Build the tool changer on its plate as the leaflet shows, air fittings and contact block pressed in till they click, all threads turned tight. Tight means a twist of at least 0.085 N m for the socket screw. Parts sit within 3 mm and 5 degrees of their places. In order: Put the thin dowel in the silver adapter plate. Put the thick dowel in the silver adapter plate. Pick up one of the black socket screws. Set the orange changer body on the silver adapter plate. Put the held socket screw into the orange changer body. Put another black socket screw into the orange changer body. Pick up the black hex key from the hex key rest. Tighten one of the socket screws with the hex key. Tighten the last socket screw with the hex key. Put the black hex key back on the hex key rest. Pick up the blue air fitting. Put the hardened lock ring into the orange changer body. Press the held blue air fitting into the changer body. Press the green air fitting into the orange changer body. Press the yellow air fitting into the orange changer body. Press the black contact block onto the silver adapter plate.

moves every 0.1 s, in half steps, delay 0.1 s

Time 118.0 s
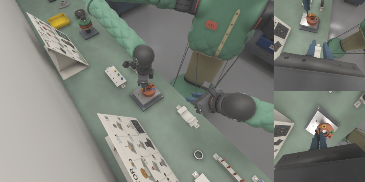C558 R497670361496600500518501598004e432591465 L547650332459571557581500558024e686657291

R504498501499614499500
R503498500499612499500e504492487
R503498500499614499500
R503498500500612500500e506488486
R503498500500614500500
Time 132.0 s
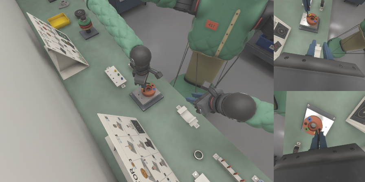C558 R497670360503600499470500405004e434583467 L547650332459571557581500558024e686658291

R503486500
R503476500500492500500
R501476501500458500500e503496492
R503490503499422501500e499508487
R504500501500404500500e496518482
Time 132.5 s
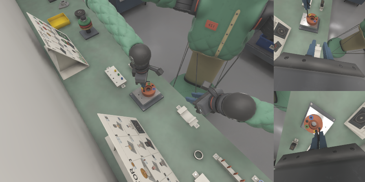C558 R497667360503600500491500400004e434583467 L547650332459571557581500558024e686658290

R501502501500400500500
R501502501500402500500e496520484
R503500503500408500500
R503500503500440500500
R503504503
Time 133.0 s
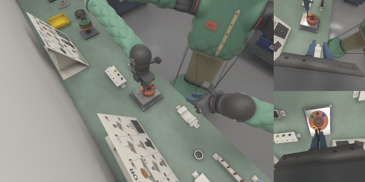C558 R497668361502600502570500429004e433587466 L547650332459571557581500558024e686658291

R503506500
R503510500
R501506501499508501500
R503500500499514501500
R503498500500510500500
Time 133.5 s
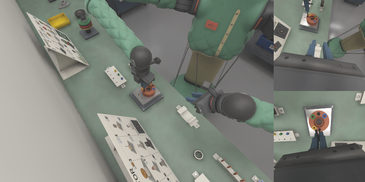C558 R497670361502600502569500428004e433588465 L547650332459571557581500558024e686658291

hold
hold
R503498500500516500500e502496490
R503498500500530500500
R503498500499534501500
